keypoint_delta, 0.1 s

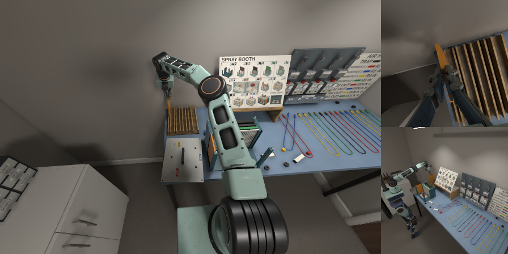R -149 552 756, -4 95 32, 100 2 8, 5. Base. Head -5 49. Camera 729, 0 75 66, 100 0 0

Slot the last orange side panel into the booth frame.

R501475499504500500494500500 B500500500 E501499
